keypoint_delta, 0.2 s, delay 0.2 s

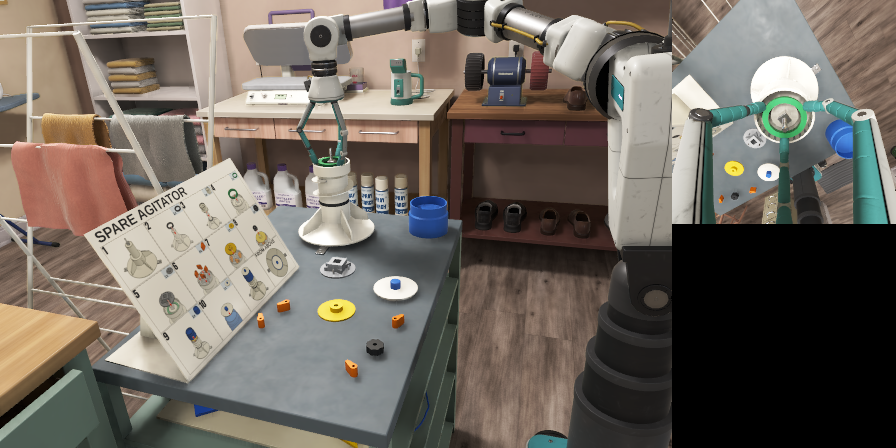R -38 380 1255, 0 100 0, 100 0 5, 62, tips 0 -37 199, 33 19 199, -33 19 200. Base. Camera 586, -3 41 91, 100 7 0

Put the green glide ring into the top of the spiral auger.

R499499499496500500505500501t500498500i502501500m499501500 B500500500
